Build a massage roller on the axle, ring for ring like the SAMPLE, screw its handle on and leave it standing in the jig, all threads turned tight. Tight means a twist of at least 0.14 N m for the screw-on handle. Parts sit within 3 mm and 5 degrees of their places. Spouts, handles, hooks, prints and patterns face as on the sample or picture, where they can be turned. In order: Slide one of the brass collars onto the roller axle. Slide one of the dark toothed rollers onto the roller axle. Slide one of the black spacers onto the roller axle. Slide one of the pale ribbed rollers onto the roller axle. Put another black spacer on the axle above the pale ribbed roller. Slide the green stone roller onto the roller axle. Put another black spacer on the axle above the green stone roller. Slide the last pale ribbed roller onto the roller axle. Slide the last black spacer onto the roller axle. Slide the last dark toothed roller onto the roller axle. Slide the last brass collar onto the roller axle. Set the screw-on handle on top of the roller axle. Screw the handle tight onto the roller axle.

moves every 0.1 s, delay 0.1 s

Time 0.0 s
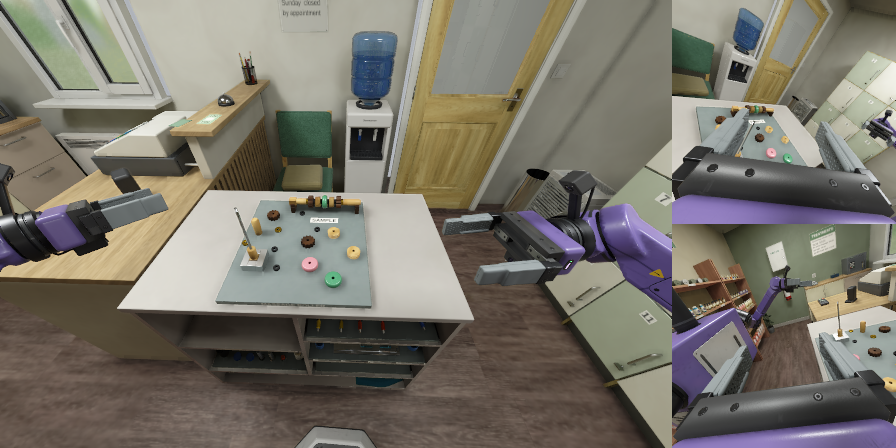C543 R546564307400508494495512599094e635574235 L421560334567511574572468439094e374604227

hold
R500499500
R499496502501501502500
R498491505502503504500
R497485510503506507500
R497478515504510510500
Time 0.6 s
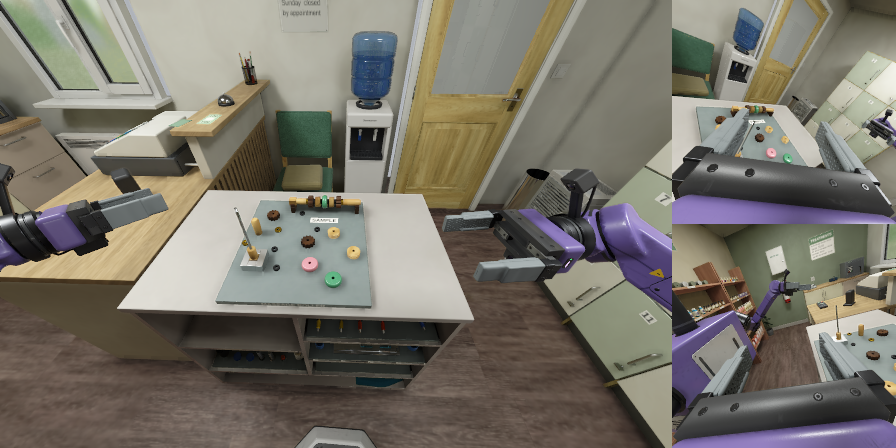C543 R546562308400505496497510599094e635574235 L421560334567511574572468439094e374604227

R498473520505513513500
R500468524505516515500
R503466529506519516500
R508465534506523517500
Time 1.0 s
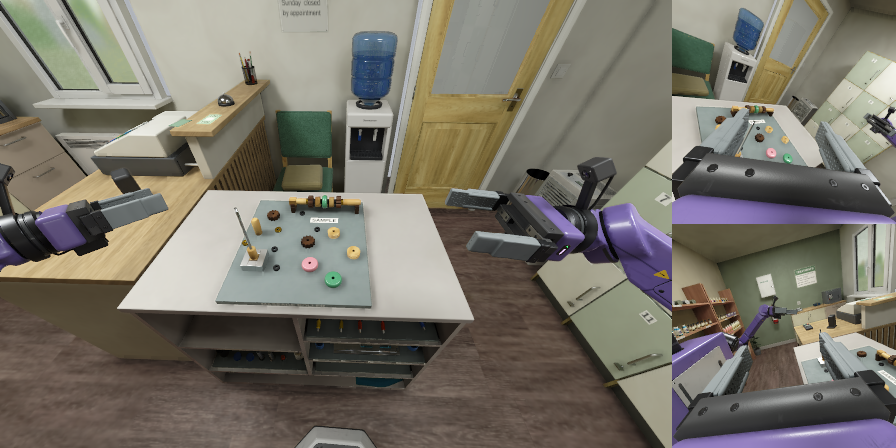C543 R545553315401490512511505599094e635574235 L421560334567511574572468439094e374604227

R513467538505527516500
R519471541503530514500
R525477543500533511500
R530485544497535508500
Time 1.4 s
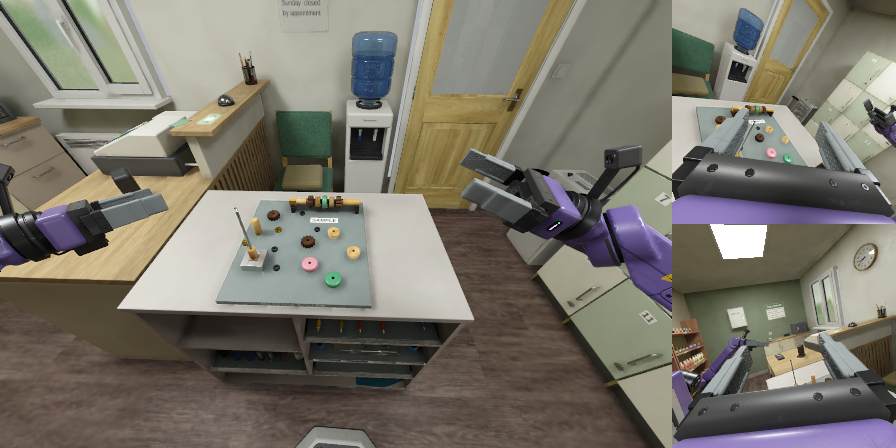C543 R550541329413471541541504591094e635575234 L421560334567511574572468439094e374604227

R534496542494535504500
R536508539491535500500
R537519534487533496500
R536530528483531493500
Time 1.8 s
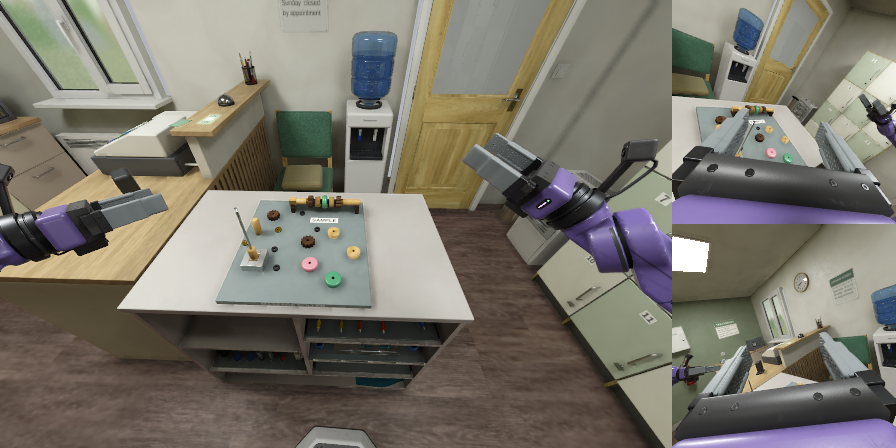C543 R561540343438473574574512566094e635577232 L421560334567511574572468439094e374604227

R533539520479527490500
R529546511476523487500
R524550502475518486500
R519552494474513485500
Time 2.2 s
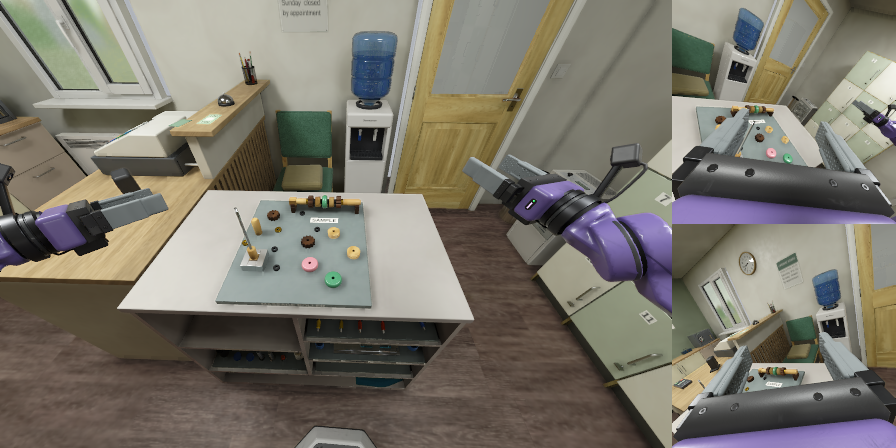C543 R572553350464499593592514536094e635577231 L421560334567511574572468439094e374604227

R514552488474509485500
R510549483475506486500e500505499 Le500500500
R506544480476503488500
R504538478478500489500
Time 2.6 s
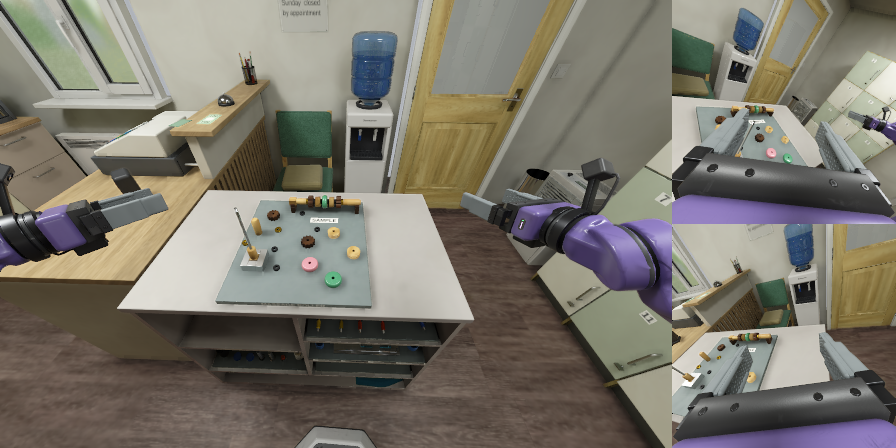C543 R577571346477532592597506523094e635578229 L421560334567511574572468439094e374604227

R502532479481499491500
R501525481485498493500
R500518485489498495500
R500511490493499497500
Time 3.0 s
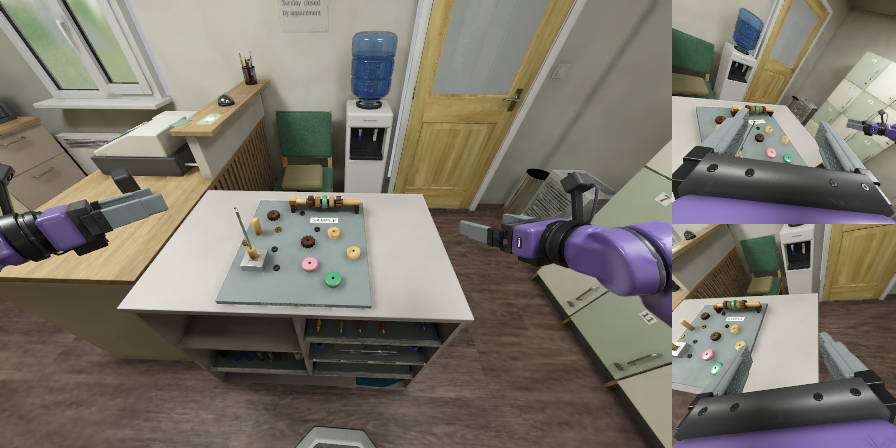C543 R578582339480553582597501523094e635580229 L421560334567511574572468439094e374604227

hold
hold
R500500500499500500500
hold
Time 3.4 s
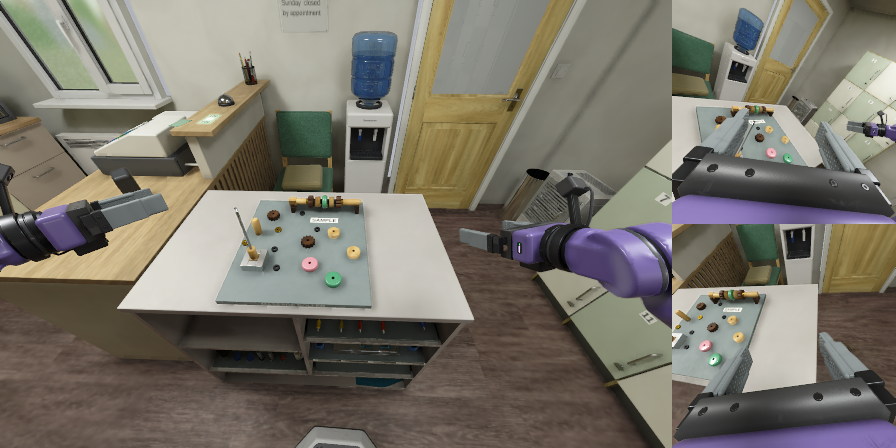C543 R578584337481557580597500524094e635580228 L421560334567511574572468439094e374604227

hold
hold
B503500507
B508500521
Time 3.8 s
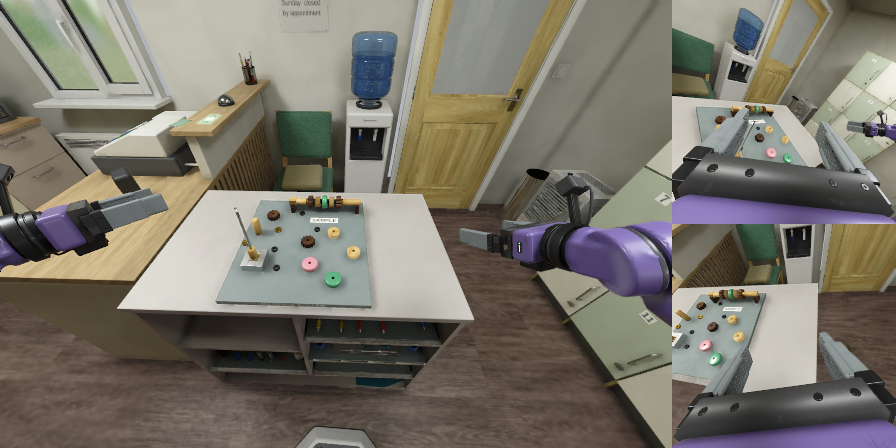C543 R578584337480558579597500524094e635580229 L421560334567511574572468439094e374604227

B514500538
R498501503 L498501502 B519501552
B523501562
R498501502 B525502569
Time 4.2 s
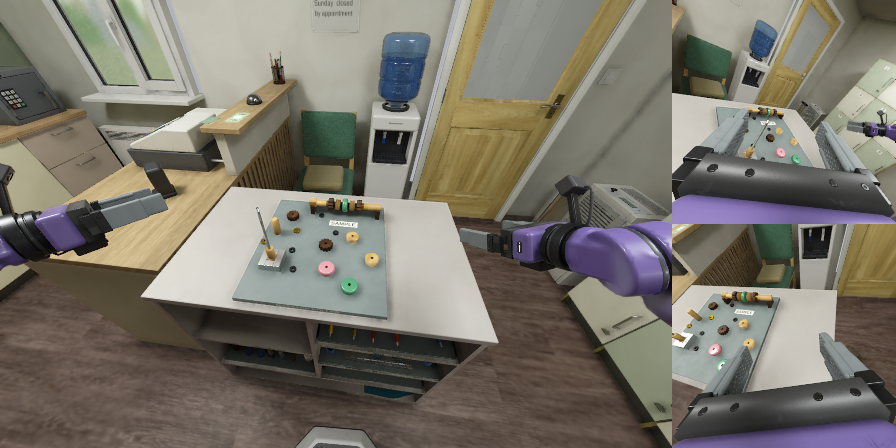C543 R578584337480557580597500524094e635580224 L421560334567511574573468439094e373604229

R499500501 B526502571
L499500499 B526502569
B524501562
B521501554
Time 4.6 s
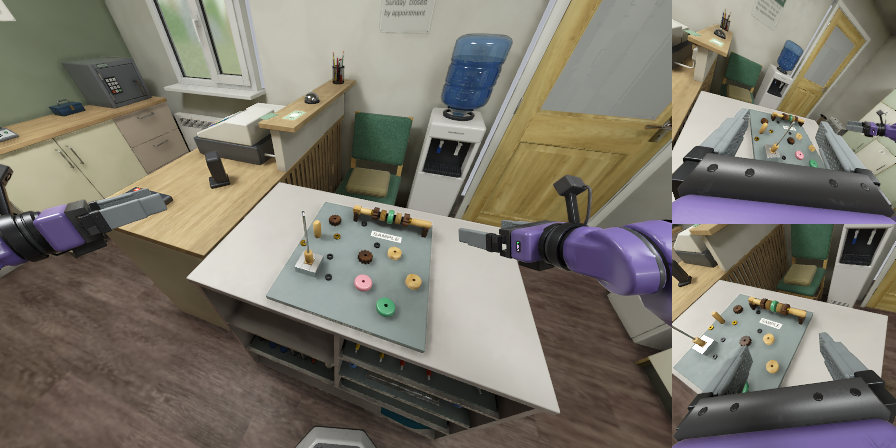C543 R578584337480558579597500524094e635579225 L421560334567511574572468439094e374604228

B516501543
L501499498 B510500528
R501499497 L501499498 B504500511
R502499496 L502499499
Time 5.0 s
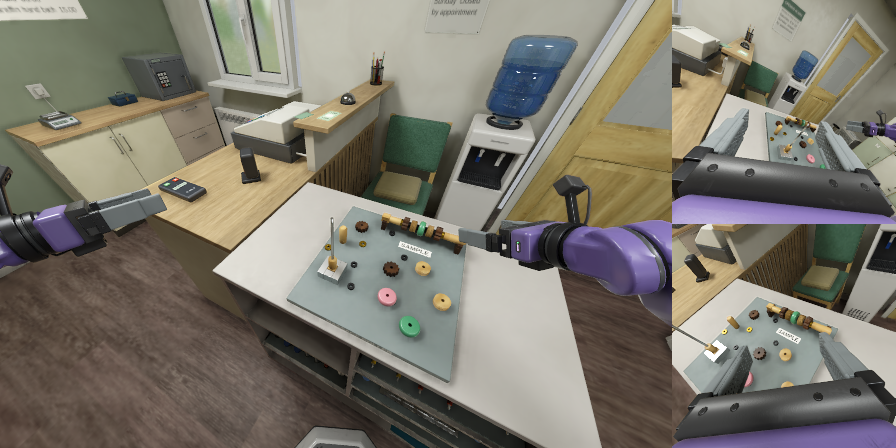C543 R578584337481558579597500524094e635579228 L421561333567511573572468439094e374604226

L503499499
hold
hold
hold
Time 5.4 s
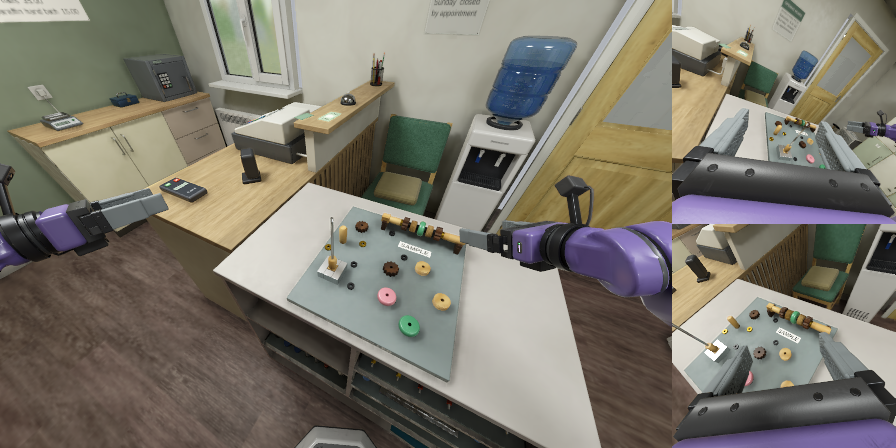C543 R578584337480557580597500524094e635580229 L421560334567511574572468439094e373604227

L499500500
hold
hold
hold
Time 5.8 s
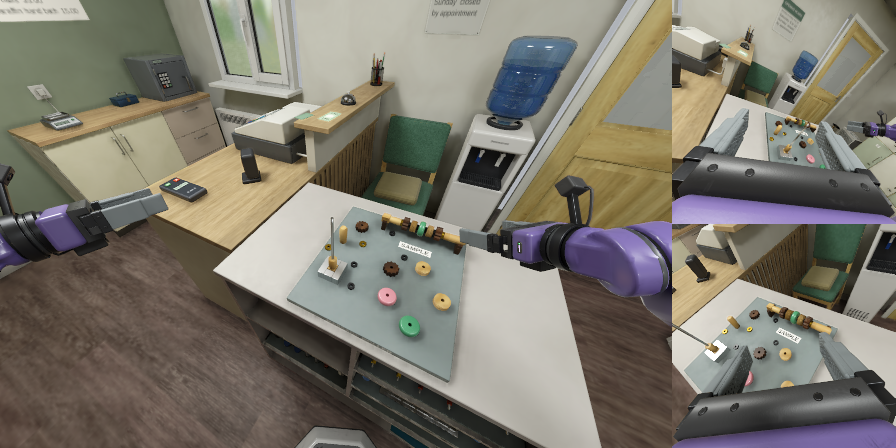C543 R578584337480557580597500524094e635580229 L421560334567511574572468439094e374604227

hold
R489510509500502500500
R478520518500504500500
R466530527500505500500
R460535533500506500500
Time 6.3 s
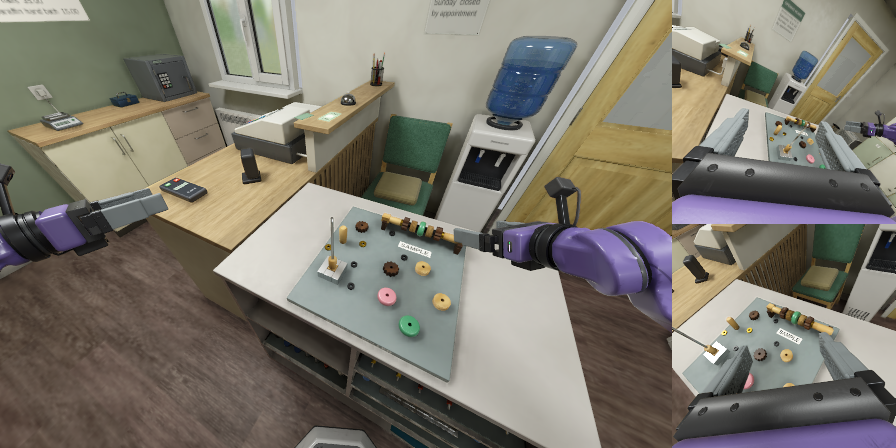C543 R575587340482557580598500522094e635576232 L421560334567511574572468439094e373604227

R456538535500506500500
R455539535500506500460
R455540535500506500460
R455540535500506500460
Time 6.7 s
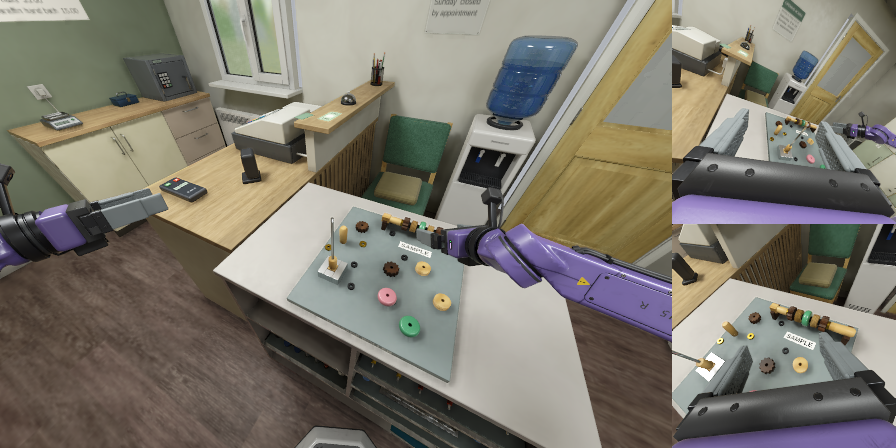C543 R561599351488558581599500514094e631562252 L421560334567511574573468439094e374604227

R455540535501506500500
R454539535501506500500
R455539535501506500500
R455539535501506500466
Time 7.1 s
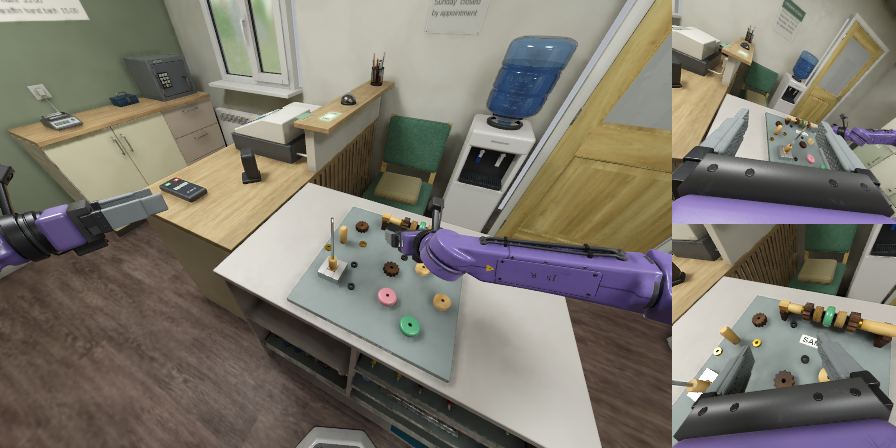C543 R546613364494558581600500507073e617556276 L421560334567511574573468439094e374604226

R455539535500506500500
R456539535500506501500
R464539532500506501500
R474536527501505500500
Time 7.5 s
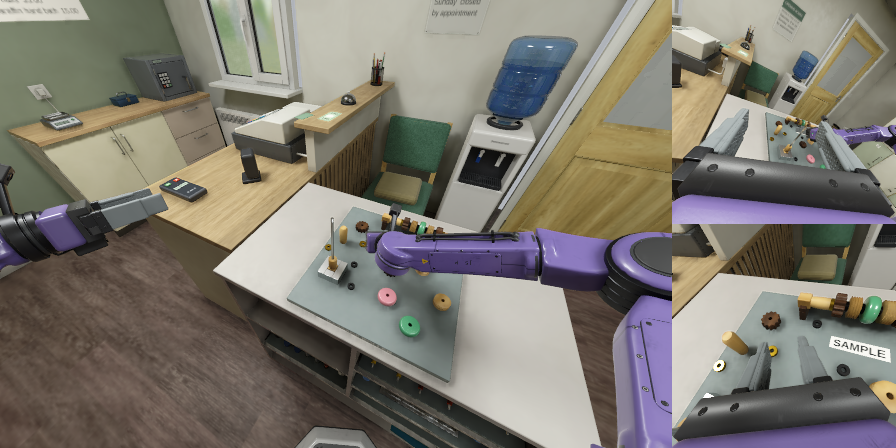C543 R530627376500558581600500500039e597561294 L421560334567511574573468439094e374604227

R485524517501503500500
hold
hold
hold
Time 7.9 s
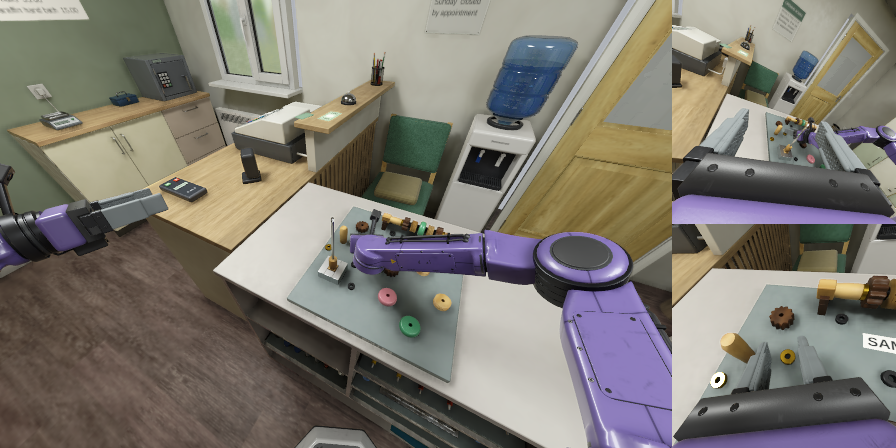C543 R523636383504558582600500495039e587568300 L421561334567511574572468439094e374604226

hold
R501510504
R502518508
R502522507
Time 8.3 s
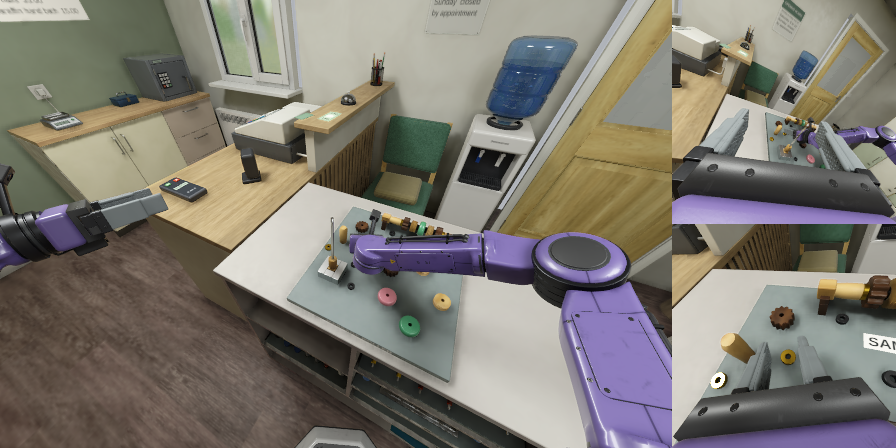C543 R523637383504557582600500495039e586569300 L421560334567511574572468439094e374604227

R502517505
R501511501
hold
hold
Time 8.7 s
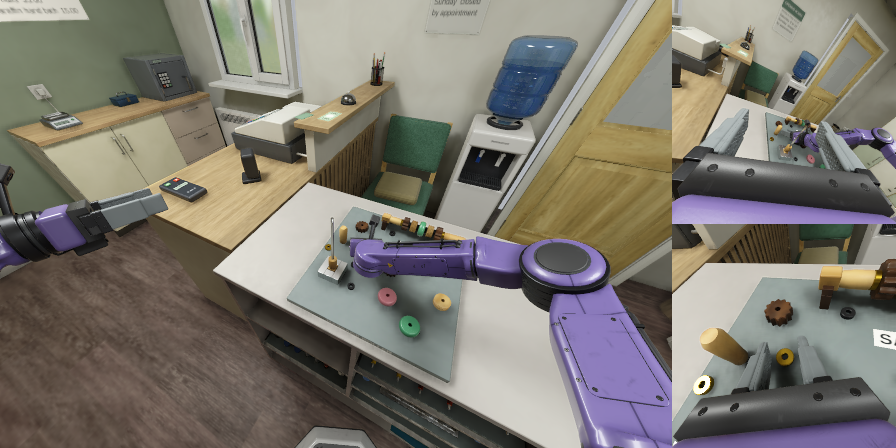C543 R524643385504557582600500495039e585573301 L421560334567511574572468439094e374604226

R500500500500500500461
hold
hold
hold
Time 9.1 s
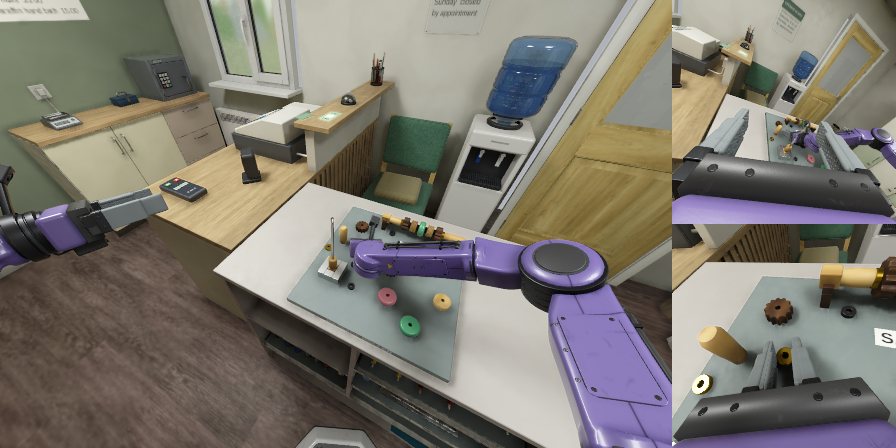C543 R524644385504557582600500495023e585573301 L421560334567511574572468439094e374604227

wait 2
R499483499500497500500
R497466498500493500500
R494447493500488500500
R492439487500484500500
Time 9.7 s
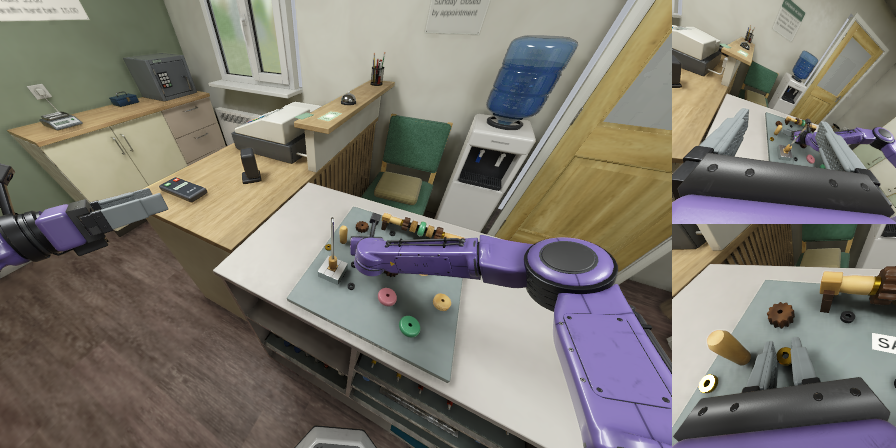C543 R523639385501557582600500498023e587570300 L421561334567511574572468439094e374604226

R488436481500480500500
R485436478500478500500
R481437477500478500500
R478437477500479500500
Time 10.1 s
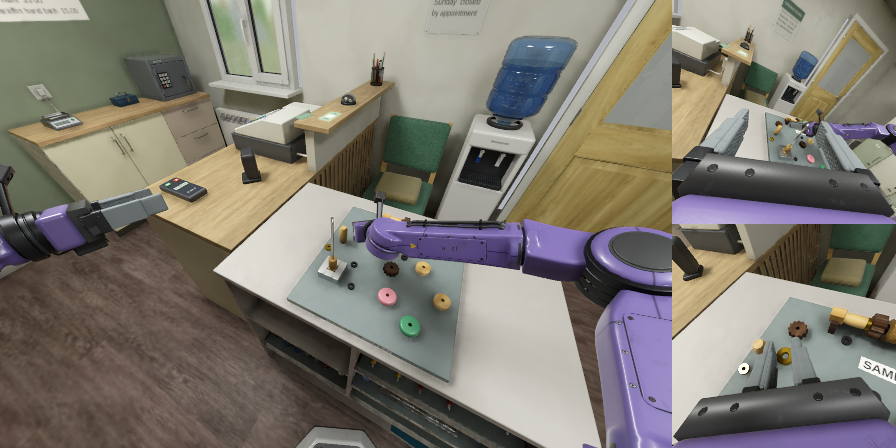C543 R520618380484557580598500520023e596559294 L421560334567511573572468439094e374604227

R473438478500479500500
R469440478500479500500e506479487
R466446473500479501500
R464454468500479501500
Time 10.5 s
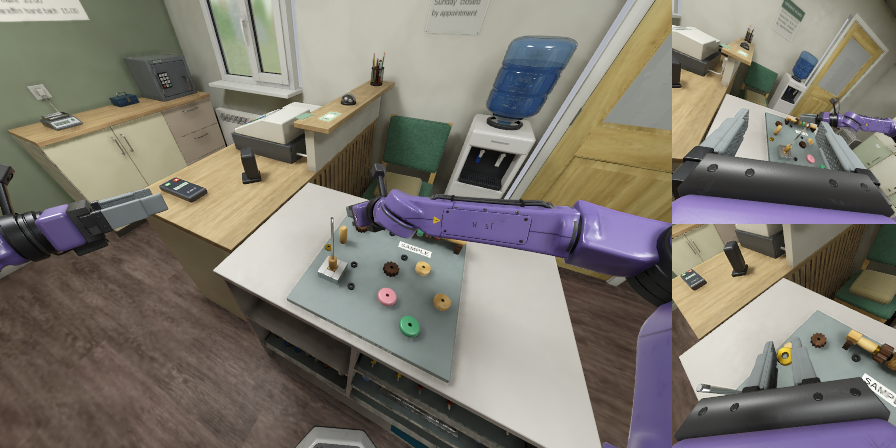C543 R511596372465557574590500543023e601550288 L421560334567511574572468439094e374604227

R466470464500480501500
R470485464500482500500
R479499474499488500500
R489506485
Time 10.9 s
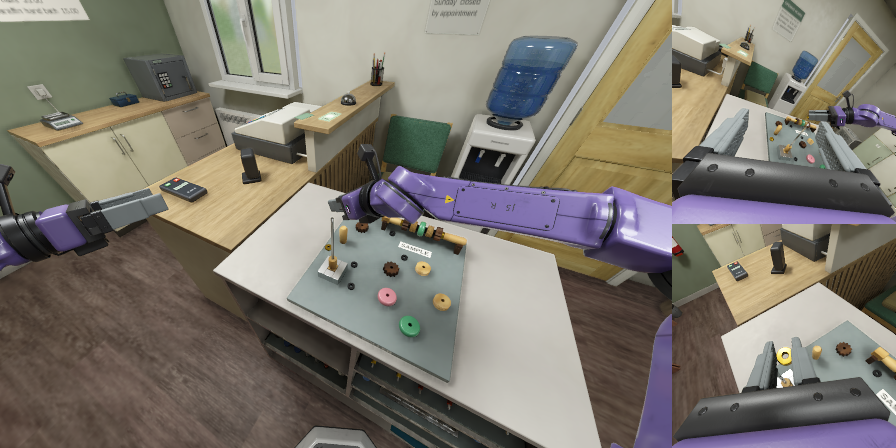C543 R499584360448557563577500563023e602546286 L421560334567511574572468439094e374604227

R496507495
R499505498500499500500
hold
hold
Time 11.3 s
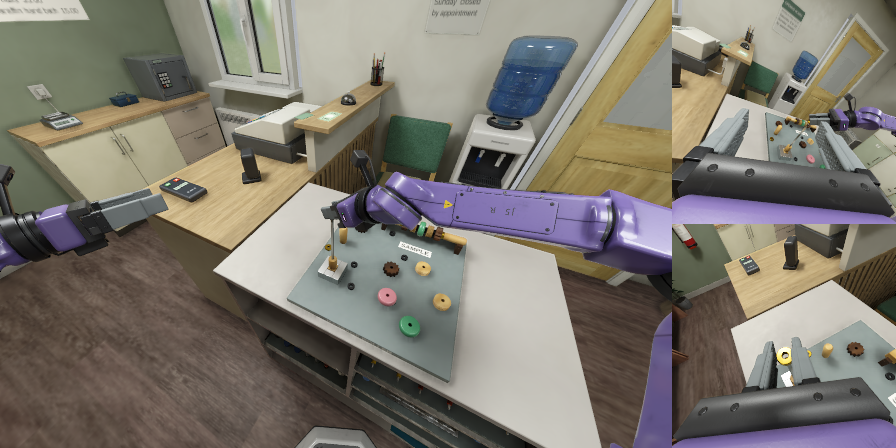C543 R496586356445558560574500568023e602547286 L421561334567511574572468439094e374604226

hold
R501502501
R501504501
R501506501
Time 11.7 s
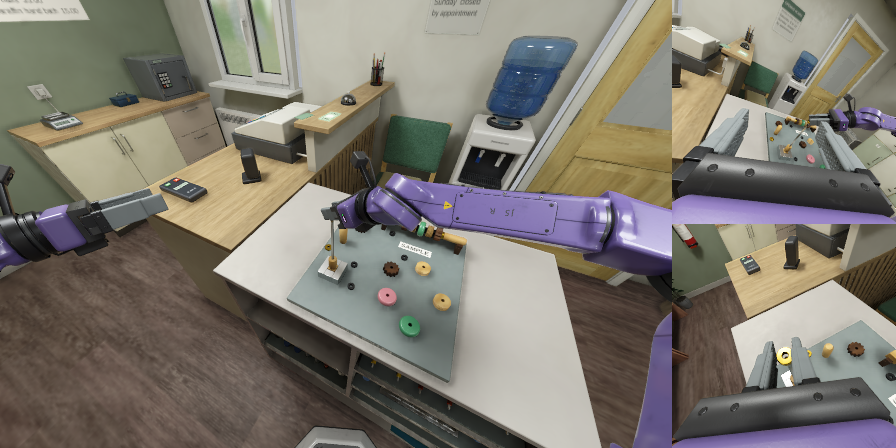C543 R496586356444558560573500568023e602547286 L421561334567511574572468439094e374604227

R500507500
R500506500
hold
hold
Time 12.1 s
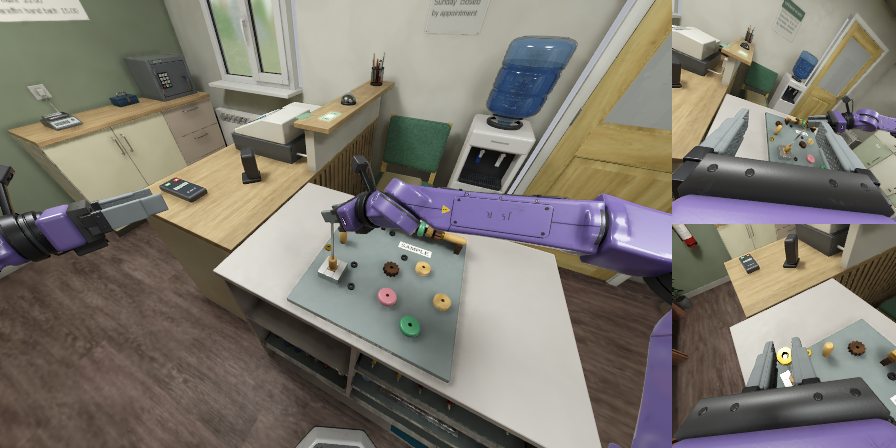C543 R497589356444558560573500568023e602548286 L421561334567511574572468439094e374604227

hold
R500513499
R500528499
R500545499
R500553500
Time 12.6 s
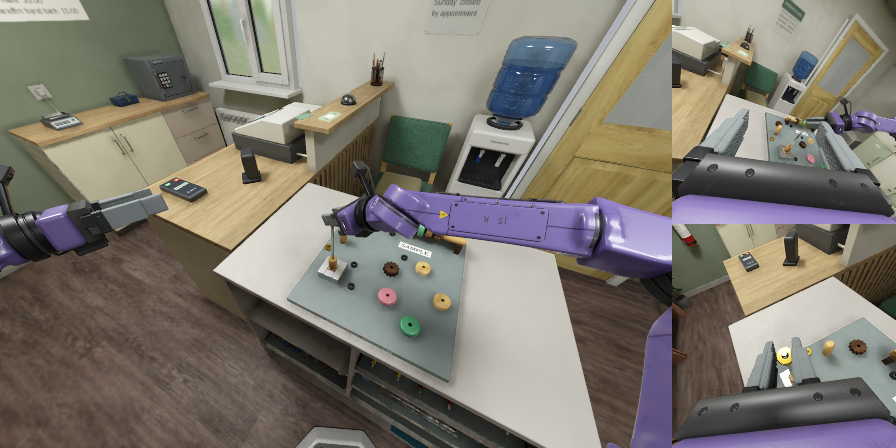C543 R496593356444558560573500568023e602550287 L421560334567511574572468439094e374604227

R501558500
R500558499
R500554499
R500547499
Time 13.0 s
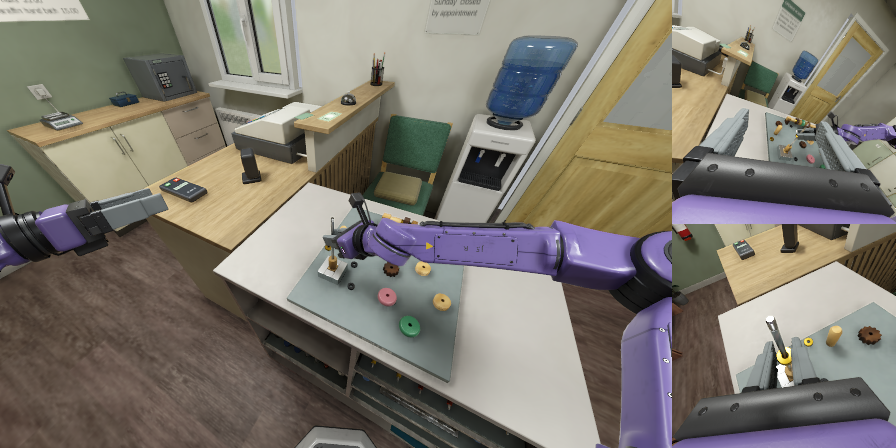C543 R497612356444558560573500568023e602559291 L421561334567511574572468439094e374604226

R500535499
R500524499
R500513500
hold
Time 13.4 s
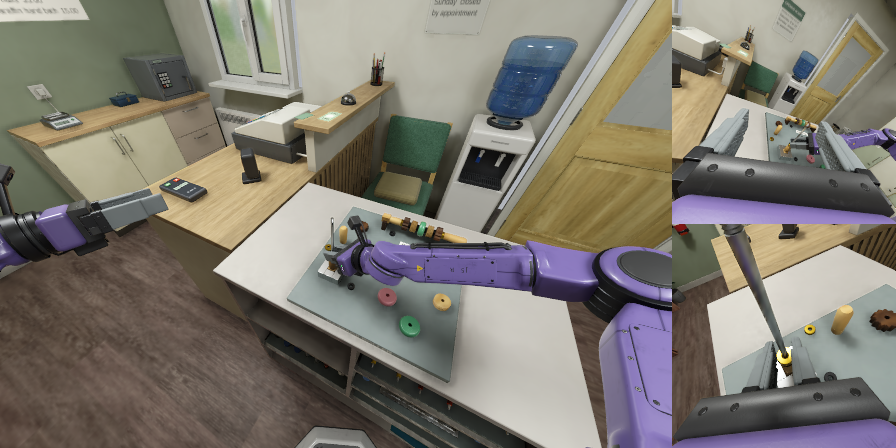C543 R496626356444557560573500568023e601568293 L421561334567511574572468439094e374604226

hold
hold
hold
R500501500500500500516
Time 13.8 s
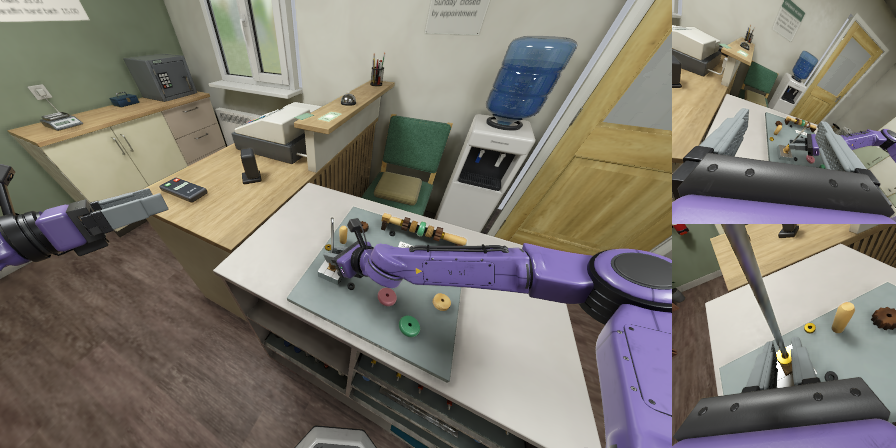C543 R496627356444557560573500568023e601569293 L421561334567511574572468439094e374604227

hold
R500500500
hold
hold
hold
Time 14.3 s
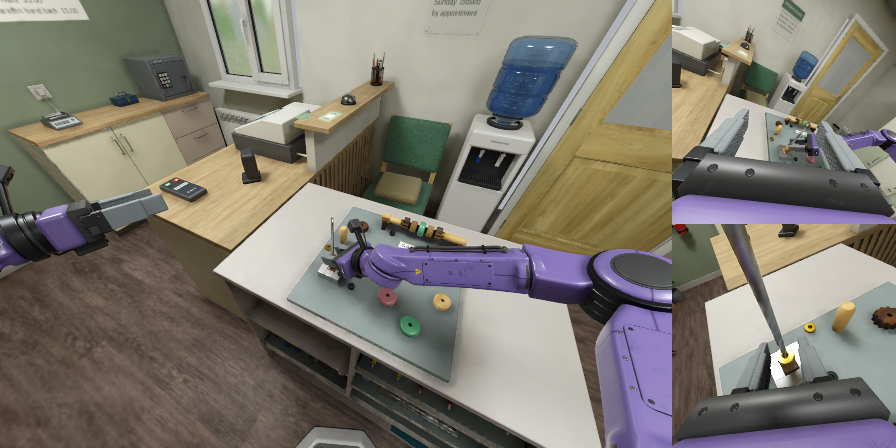C543 R496627356444557560573500568039e601570293 L421560334567511574572468439094e374604227

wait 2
R506498494500501500500 L508504501500501502500
R516495485500503500500 L522512502499504505500
R526495479499508500500 L539521504499507508500
R534497479499514500500 L552527504498508509500
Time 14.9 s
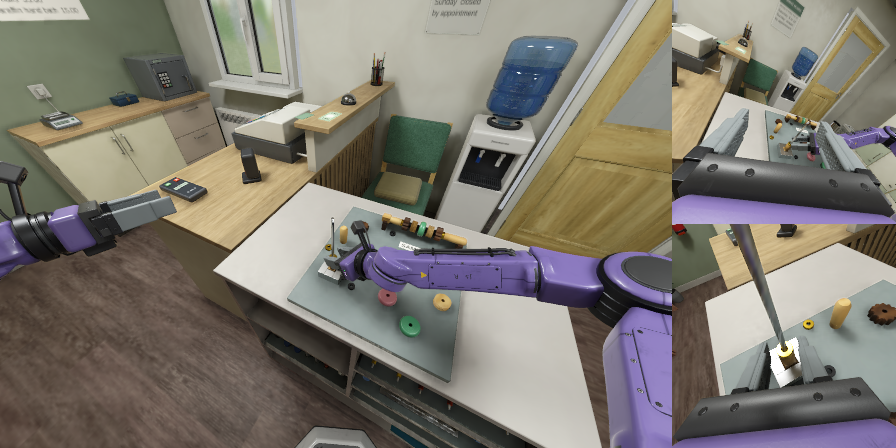C543 R500626353446557561575500566039e604569292 L425563334568514572572470437094e374603227

R538501484499519500500 L558531504498509509500
R540504489499522500500 L560532503499509508500
R541506492499524500517 L560533502499509508467
R543507492499524500500 L561533501499509507500
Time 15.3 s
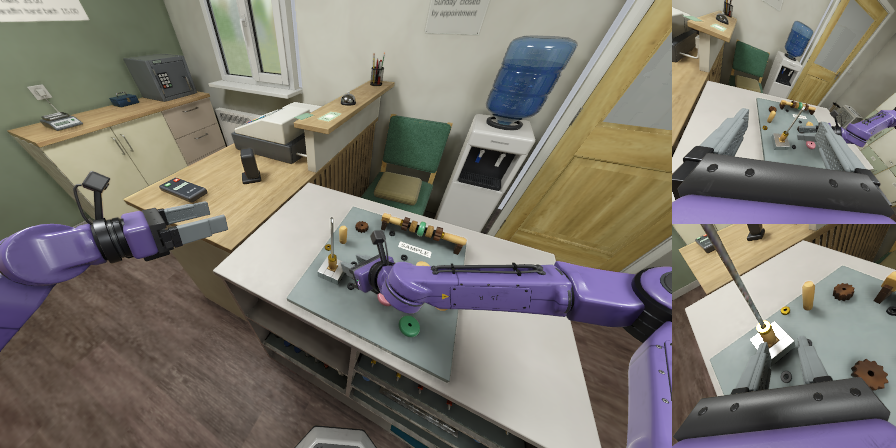C543 R512626348460558571588501548042e611570286 L445573336574522564568476430094e370597232

R545507492499524500500 L561533500499508507500
R545507491499524500500 L560533500499507507500
R544508492499524499500 L560534500500506507500
R542508494499524499500 L559534501500505507500
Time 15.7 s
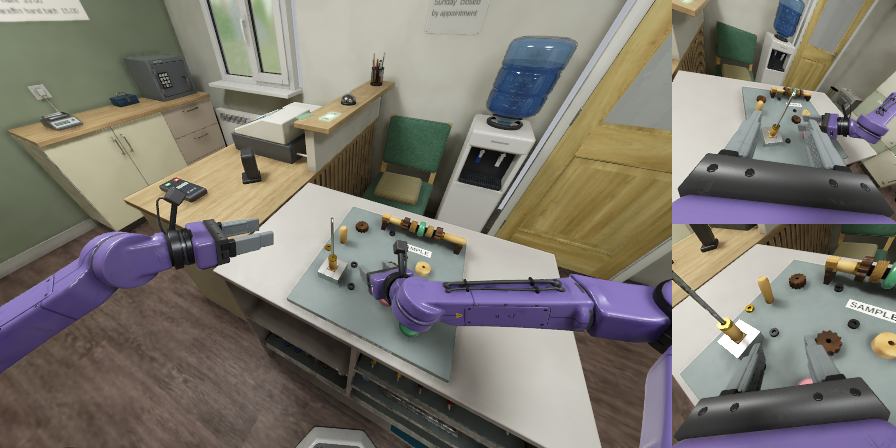C543 R528629345481559579598502522056e615571282 L466585337577530556563481424061e367585243

R540509496499524499500 L558534502500505507500e515445560
R538509498499523500500 L557534502499504507500e523456564
R537510499499523500500 L558534503499503507500e529476567
R537510499500523499500 L559533505499502506500
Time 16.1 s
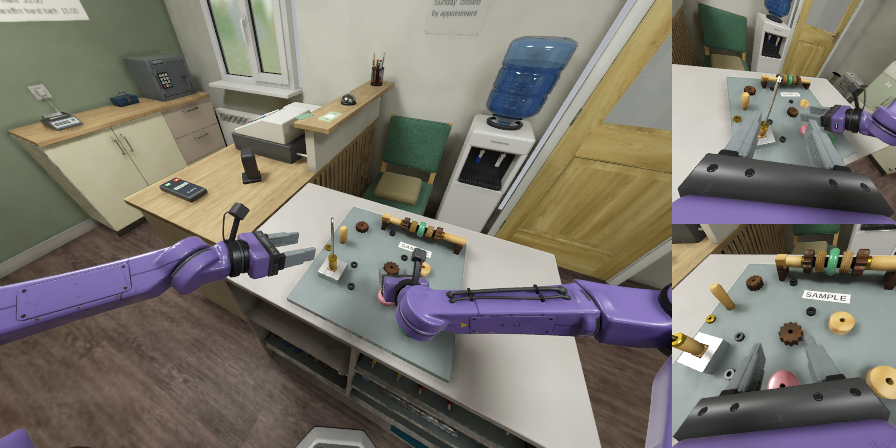C543 R541632344504560580600502494056e616570281 L486597337577537552560486421061e371566263

R539509495499524499500 L559533507500501505500
R542507490499524499500 L558533510500500505500
R546504481499522500500 L557533512500499505500
R549500470499518500500 L557533515500498506500
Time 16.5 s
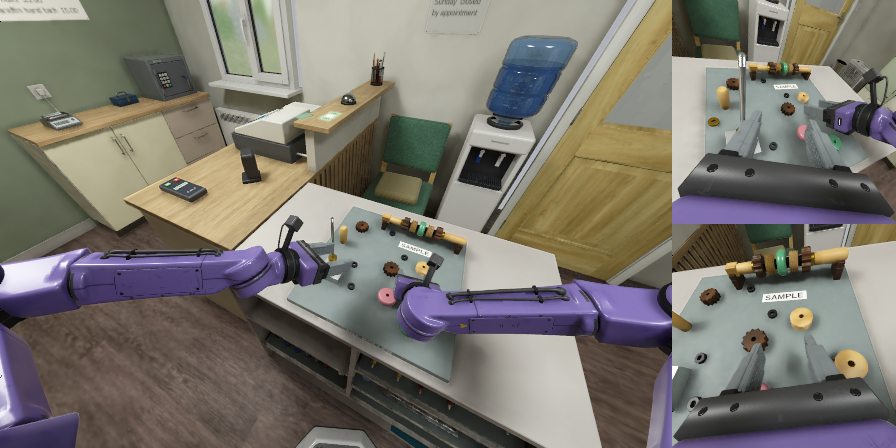C543 R555634341526560575594501467056e616570281 L506609340575543550560490420061e385565286

R547500465499516500500 L556533517500498506500
R539504470499515500500e516503478 L555533520500497506500
R527507480499512499500e509505488 L553534524500497506500
R514506491e504504495 L550535528499497507500
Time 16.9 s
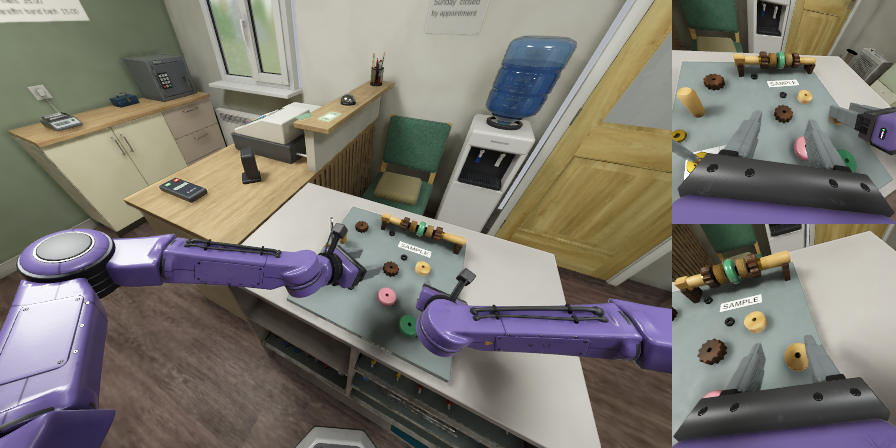C543 R570635331540561568586501449056e622570273 L525621346570549552562495422061e404569303

R505503497500503499500 L546535528499498507500
L539533525499500507500
L529527518499500506500
L515516511
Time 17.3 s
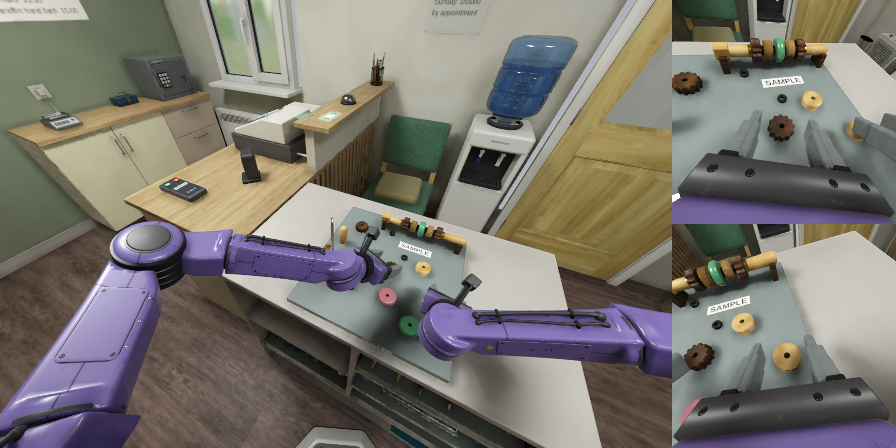C543 R573636330543561567584500446056e623571271 L541634355565556552563499422061e426573311

hold
R499500500
L500499501500500500500
hold
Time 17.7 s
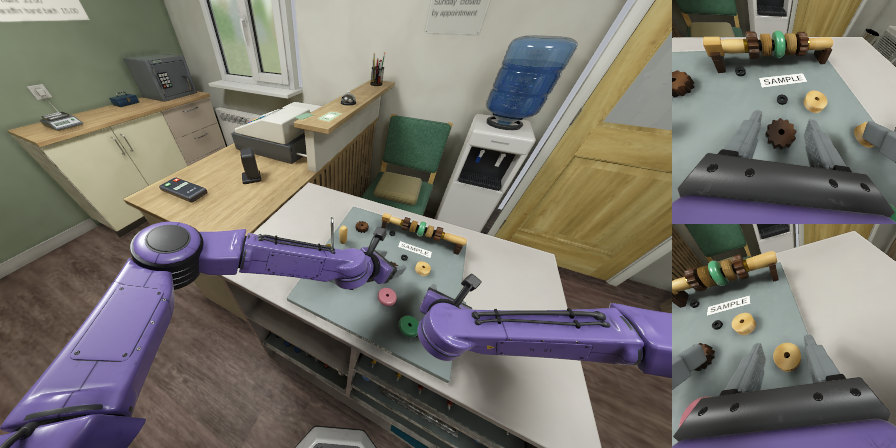C543 R573636330543561567584500446056e623571271 L543636357564557552563500422061e432574312

hold
L500500500
L501504501
L504512503
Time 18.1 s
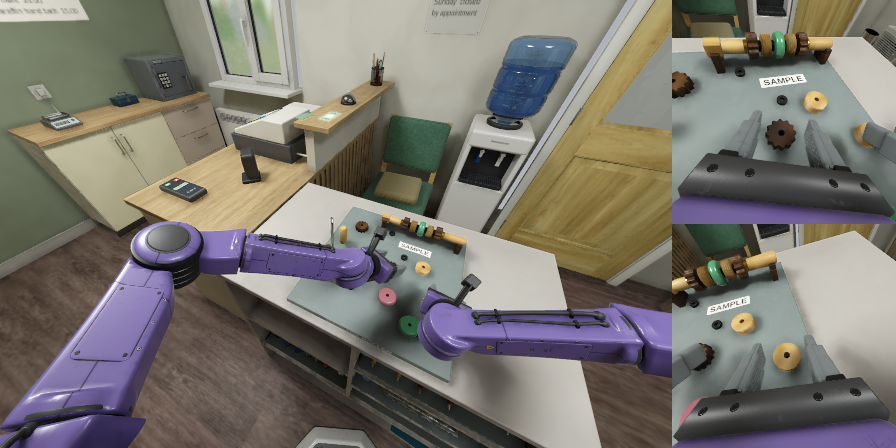C543 R573636330543561567584500446056e623571271 L543636357564557551563500422061e432574312

L506519504
L505519504
L503515503
L501508501
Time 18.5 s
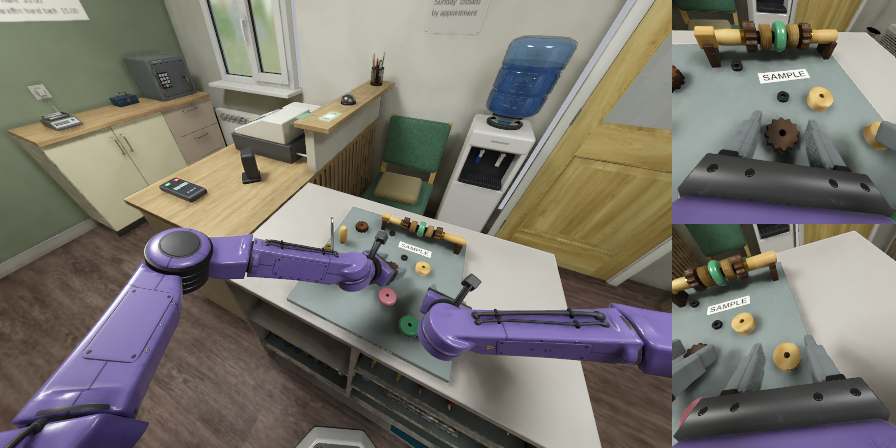C543 R573636330543561567584500446056e623571271 L545642358564557551563500422061e434578312

hold
hold
L500500500500500500460
L500500500500500500460
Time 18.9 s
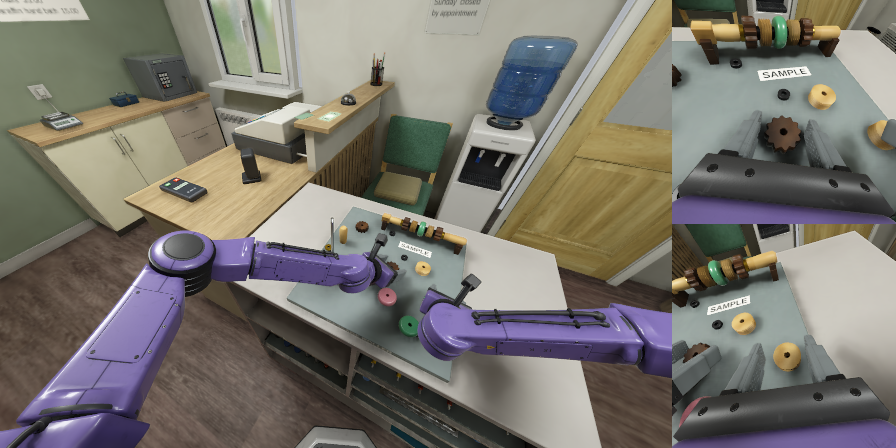C543 R573636330543561567584500446056e623571271 L545643358564557551563500422061e435579312

L500500500500500500460
L500500500500500500490
L500500500500500500490
L500500500500500500490
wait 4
L498484499500499500500
L496468499
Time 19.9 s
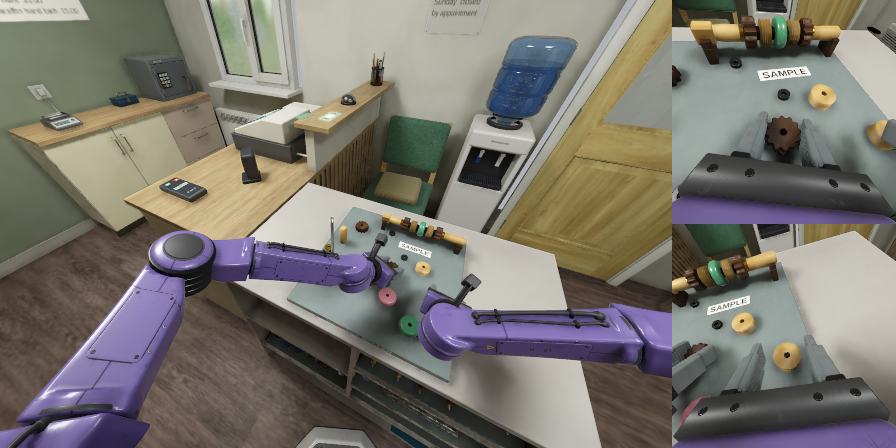C543 R573636330543561567584500446056e623571271 L545643358564557551563500422045e435579312

L491451497500497500500
L487444494500496500500
L481441491500494500500
L477442489500493501500
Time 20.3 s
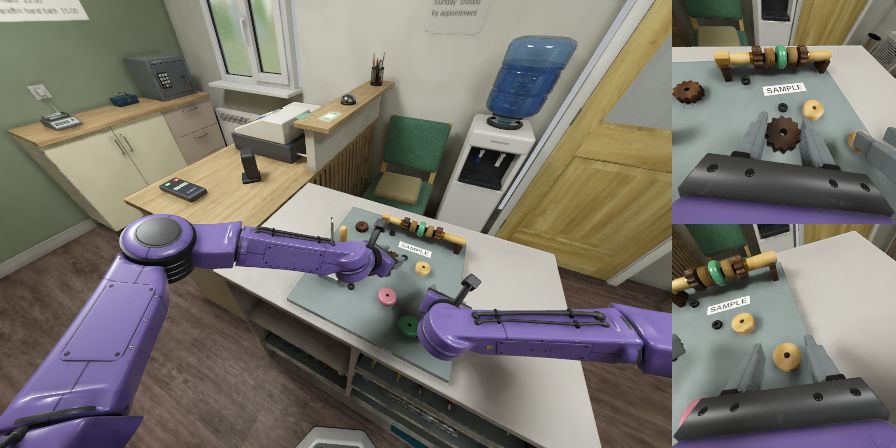C543 R573636330543561567584500446056e623571271 L542627357562557554566500425045e431569311

L474443488500493501500
L473443489500493500500
L470443493500495500500
L467445497500496500500
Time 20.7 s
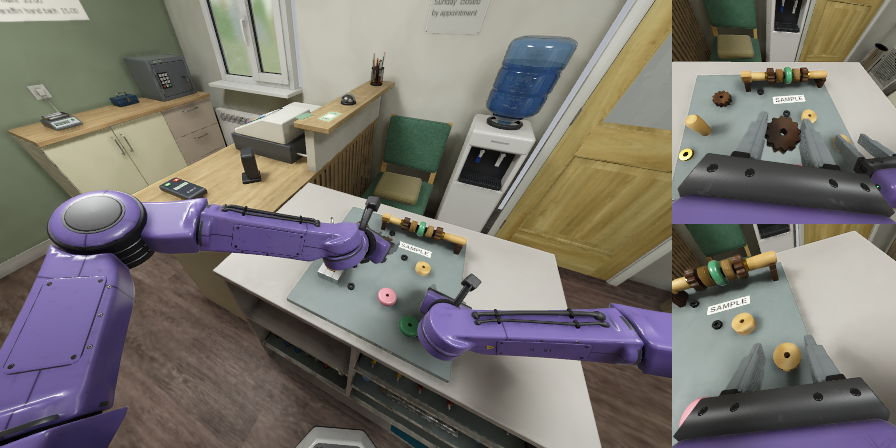C543 R573636330543561567584500446056e623571271 L533607353557557559572500430045e423555307

L463448502
L459452506
L452461510
L447471512
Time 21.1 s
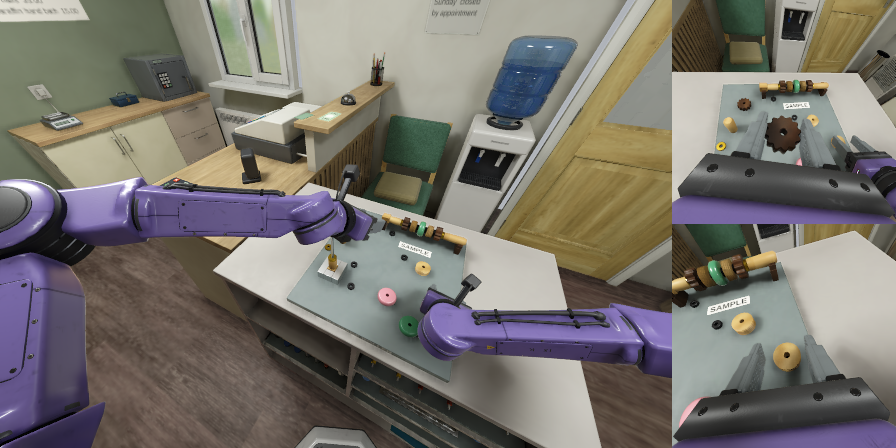C543 R573636330543561567584500446056e623571271 L520589354556557560574500432045e411546299

L448484511500499500500
L454494508
L469503504
L484508502
